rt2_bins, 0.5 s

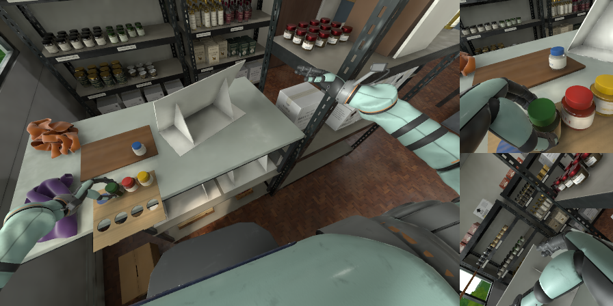R 462 -375 339, 42 90 10, 89 -40 -22, 81, tips 13 -10 103, 18 89 104, 3 90 105. L 423 307 34, 9 -58 -81, -99 -15 0, 40, tips 13 -12 104, 18 -66 105, 3 -65 105. Base. Camera 88 -23 585, 54 -18 -82, -30 -95 1

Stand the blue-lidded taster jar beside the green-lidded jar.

0 128 128 128 128 128 128 0 128 128 128 128 128 128 128 128 128 128 134 143 128 128 128 48 127 143 128 128 114 128 128 114 128 128 128 128
